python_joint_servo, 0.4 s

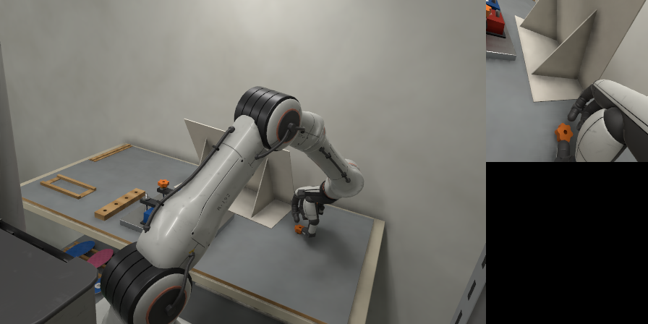R joints 19 37 89 37 53 -109, 718 -88 29, 2 3 -100, 75 66 3, 25, tips 23 34 155, 24 99 157, 9 62 105, -14 57 94, -31 55 84. Torso joints 501. Base. Camera -322 -315 683, 84 37 -39, 45 -89 11
arm.servo_j([0.338, 0.653, 1.554, 0.648, 0.919, -1.908])
arm.gripper.move(0.025)
arm.move_thumb(0.023, 0.034, 0.155)
arm.move_index(0.024, 0.099, 0.157)
arm.move_middle(0.009, 0.062, 0.105)
arm.move_ring(-0.014, 0.057, 0.094)
arm.move_little(-0.031, 0.055, 0.084)
torso.move(0.501)
base.move(0.000, 0.000, 0.000)

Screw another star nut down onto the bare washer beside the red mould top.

arm.servo_j([0.340, 0.668, 1.558, 0.667, 0.905, -1.927])
arm.move_thumb(0.022, 0.034, 0.154)
arm.move_ring(-0.014, 0.057, 0.093)
arm.move_little(-0.030, 0.055, 0.084)
